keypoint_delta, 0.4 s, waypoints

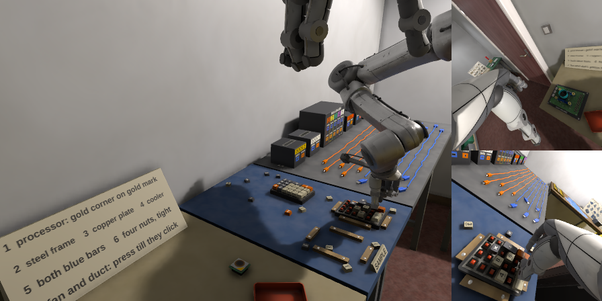R 422 498 807, 0 100 -1, 67 0 74, 12, tips 16 31 122, 18 71 124, 7 47 76, -11 44 67. L 115 21 292, 0 100 0, 95 0 32, 104, tips 9 10 133, 25 -112 135, 6 -113 135, -11 -113 131. Base. Camera 542, -2 36 93, 100 4 0

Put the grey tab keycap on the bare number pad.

R376491430495500499504500502t500500500i500500500m499500504r500500504 L499500499500501501500501501 B500500500
